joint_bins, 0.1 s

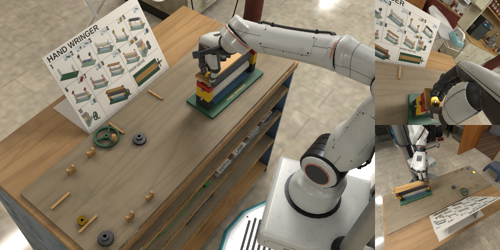R joints 22 -18 126 -41 49 35, 466 -216 194, 0 1 -100, 59 -81 0, 20, tips 22 45 176, 34 86 178, 9 87 177, -14 61 79, -31 60 72. Torso joints 410. Camera 212 754 1172, 20 -59 -78, -94 -33 1

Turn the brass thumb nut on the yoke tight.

120 135 122 110 150 156 9 128 128 128 128 128 128 128 128 128 128 128 128 128 128 128 128
